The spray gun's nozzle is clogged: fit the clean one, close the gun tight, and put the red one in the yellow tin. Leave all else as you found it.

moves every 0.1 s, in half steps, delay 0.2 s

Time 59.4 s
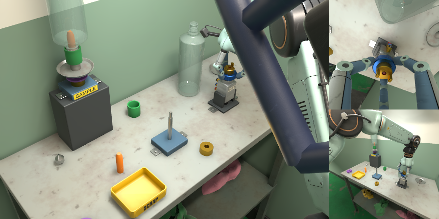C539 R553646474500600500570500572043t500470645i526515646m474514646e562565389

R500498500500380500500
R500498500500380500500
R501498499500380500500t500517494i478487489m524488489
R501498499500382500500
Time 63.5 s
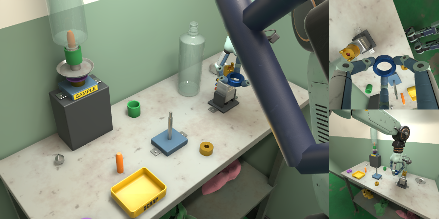C539 R553638450500600500472500404043t500471645i526515646m475515646e563549367

R501596463497512500500
R501590477497510500500
R499574490500508500500
R500558494
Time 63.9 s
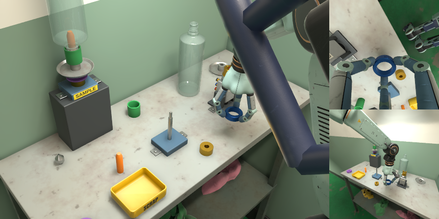C539 R553659438500600500463500407043t500471645i526515646m475515646e562549365

R500538497
R500522500t500515495i478489490m523489490
R500512500t500505499i492496498m508496498
R500504500t500499500i501500500m499500500
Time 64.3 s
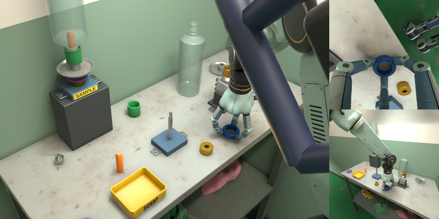C539 R553672437500600500460500408043t500471645i526515646m475515646e560552371

Rt500497500i502502500m497502500
Rt500495500i504502500m496502500
Rt500493500i505503500m494503500
hold
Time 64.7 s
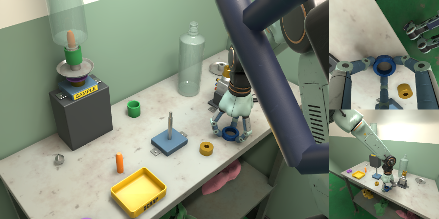C539 R553673437500600500460500408048t500468646i528516646m472516646e560552371

Rm497502500
hold
Rt500500501
hold
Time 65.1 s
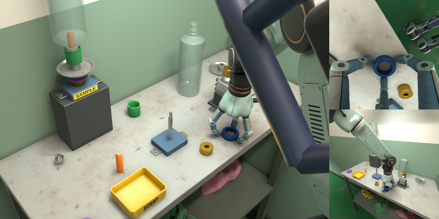C539 R553673437500600500460500408060t500462647i533519646m467519647e560552371

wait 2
R500488500
R500474500
R500450500
R500428506500498500500
R501408516500494500500
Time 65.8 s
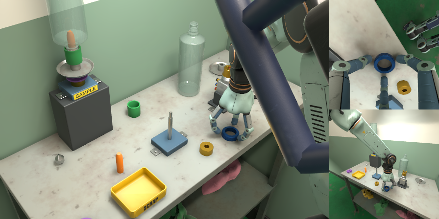C539 R553667437500600500460500408060t500462647i533519646m467519647e561550368

R500398527500490500500
R500400544500488500500
R499408558500486500500
R500418574500486500500
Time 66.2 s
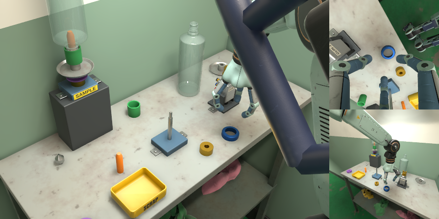C539 R553646443500600501466500406060t500462647i533519646m467519647e562547363

R499428585499486499500
R499446591499484499500
R499464591500484500500
R500490579501488501500
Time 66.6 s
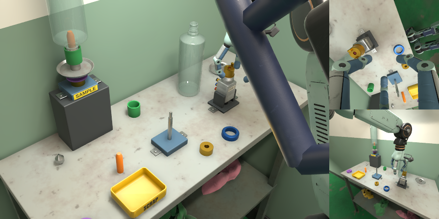C539 R553630460501600500477500403060t500462647i533519646m467519647e563553374

R500514562501490501500
R498538540500492500500
R499552520
R500554508
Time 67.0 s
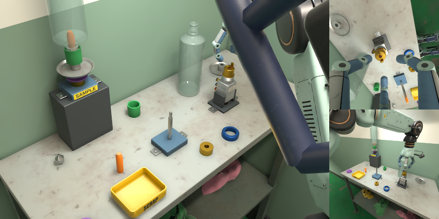C539 R553630472500600500484500401060t500462647i533519646m467519647e563561385

R499548501
R500536500
R500522500
R500510500
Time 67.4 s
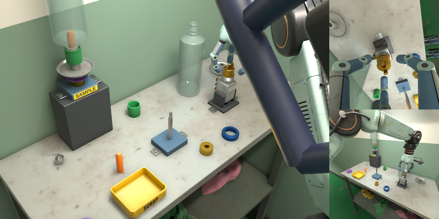C539 R553641474500600500485500401060t500462647i533519646m467519647e562564388

hold
hold
Rt500506500i496497501m505497500
Rt500513500i490494501m510494500
R500502500t500513500i490494500m510494500
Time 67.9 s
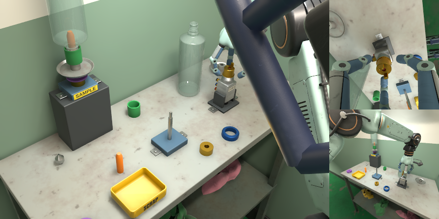C539 R553643474500600500485500401060t500462647i533519646m467519647e562565389

Rt500513500i489494500m510494500
Rt500506500m510494500
Rt500505500m504497500
Rt500502499m501500499
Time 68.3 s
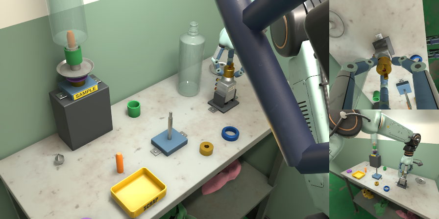C539 R553644474500600500485500401030t500478647i521512647m479512647e562565389

Rt500510496i489494495m510494495
Rt500517492i481489489m519489489
Rt500514494i484491491m516490492
Rt500512494i485491492
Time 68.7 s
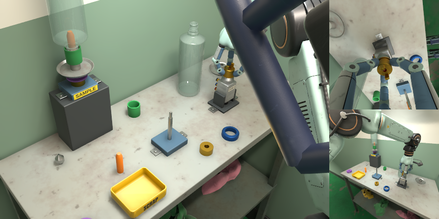C539 R553644474500600500485500401026t500480646i519511646m481511646e562565389

Rt500512495i486492493m515492493
hold
Ri485492493
R500498500
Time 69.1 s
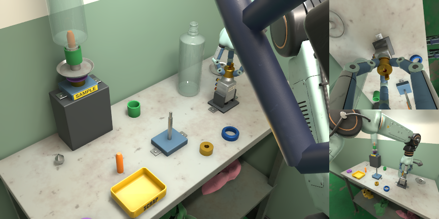C539 R553644474500600500485500401026t500480646i519511646m481511646e562565389

R501494501
R501482501
R500470500
R501456499
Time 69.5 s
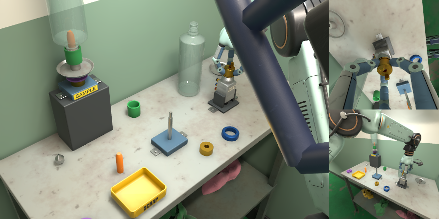C539 R553642474500600500485500401026t500481646i519511646m481511646e562565389

R503452494
R512462486500502500500t500513494i483490491m517490491
R521480475500506500500t500515493i481489490m519488490
R531508460500510500500t500516492i480489489m519488489
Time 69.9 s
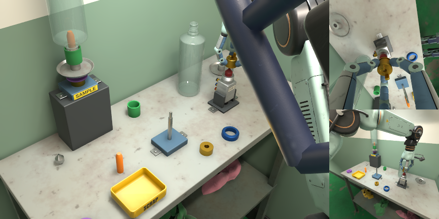C539 R553634474500600500485500401026t500481646i519511646m481511646e563563387

R539536451500510500500
R545560445500510500500
R546574444500512500500
R543584447499512499500
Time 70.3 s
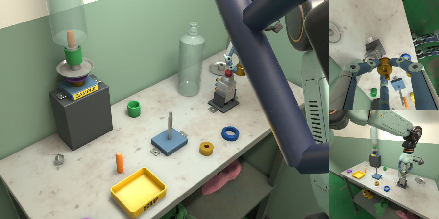C539 R561638464500600500478500402026t500481646i519511646m481511646e565557380

R540588452499510499500i479488488m520488488
R533588462500510500500
R522582471500508500500
R513570482500506500500
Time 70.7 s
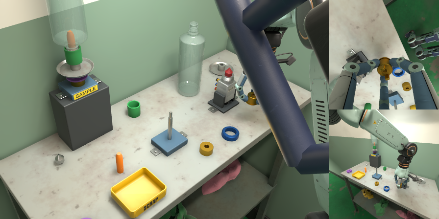C539 R570658453500600500469500405025t500481646i519511646m481511646e567553376

R505556493500504500500
R501538499
R501522499t500512494i483491491m516491492
R500510500t500504499i494497498m506497498
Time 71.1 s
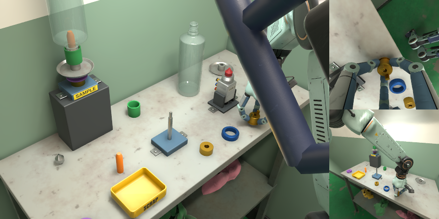C539 R572670450500600500466500406025t500481646i519511646m481511646e567556379

Rt500499500i501500500m499500500
Rt500497500i503502500m497501500
Rt500495500i504502500m496502500
Rt500490500i507504500m493504500
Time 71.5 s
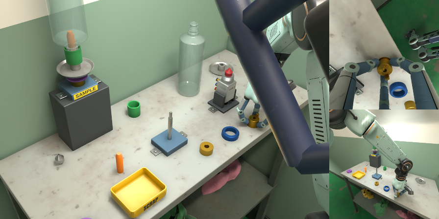C539 R572672450500600500466500406029t500479647i520511647m480512646e567557380

Rt500492500i505503500m495503500
Ri503502500m497502500
Rt500499500
hold
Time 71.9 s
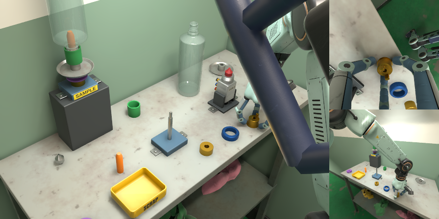C539 R572672450500600500466500406044t500470647i526515647m474515646e567557380

hold
R500490500
R500476500
R500456500
R499440501
R491422511500498500500
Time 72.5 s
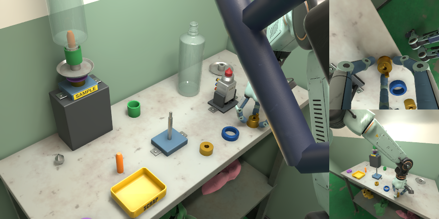C539 R572669450500600500466500406044t500470647i526515647m474515646e567555378

R482410522500494500500
R469410537500490500500
R457420551499488499500
R451430562499486499500
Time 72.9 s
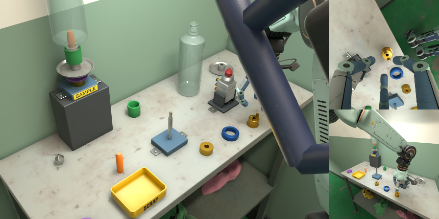C539 R569651453500600501469500405044t500470647i526515647m474515646e567552374

R448442564499486501500
R451460559500486503500
R457478551501488501500
R469502540500490500500
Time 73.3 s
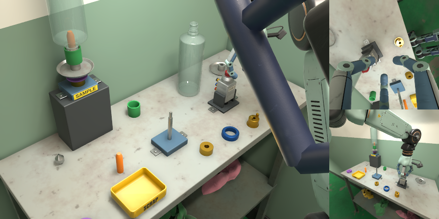C539 R559636466500600500479500402044t500470647i526515647m474515646e564558382

R479524527500494500500
R491538514
R497540503501498501500
R499534499
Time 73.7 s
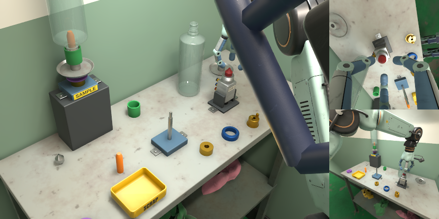C539 R553637474500600499484499401044t500470647i526515647m474515646e563563388

R500522500
hold
R500502500
Rt500506500i495497500m505497500
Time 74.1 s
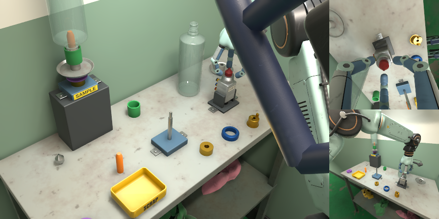C539 R553644474500600500485500401044t500470647i526515647m474515646e562565389

R500500500t500512500i490494500m510494500
Rt500512500i490494500
Rm507496500
Rt500506497i491495496m508495496
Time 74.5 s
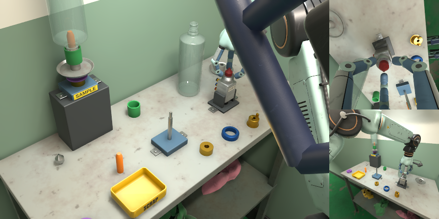C539 R553645474500600500485500401030t500478647i521512647m479512647e562565389

Rt500514493i482490490m517490490
Rt500520489i476486484m524486484
Rt500521489i475486483m525486483
Rt500521488i475486482m526485482
